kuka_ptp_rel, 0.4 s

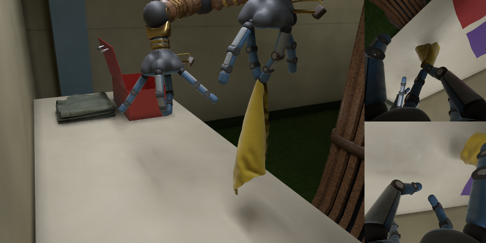R joints 63 81 -97 110 91 -72 -9, 631 -245 250, 1 31 -95, 56 78 27, 30, tips 0 -25 179, 146 0 157, 0 25 179, -143 0 160. L joints 27 104 -90 125 101 -82 15, 478 -14 404, 0 -1 -100, -13 99 -1, 0, tips 0 11 183, 115 0 177, -1 -6 182, -116 0 177. Torso joints 453. Base. Camera 965 577 575, -39 -84 -38, -91 42 2

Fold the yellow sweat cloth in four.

R: PTP_REL {A1 1.93, A2 -5.13, A3 0.98, A4 -1.27, A5 4.40, A6 1.96, A7 5.84}
R: GRIP(30.2)
L: PTP_REL {A1 4.52, A2 0.01, A3 0.91, A4 -0.69, A5 0.60, A6 -0.61, A7 -5.61}
SET_torso({t1 2.3})
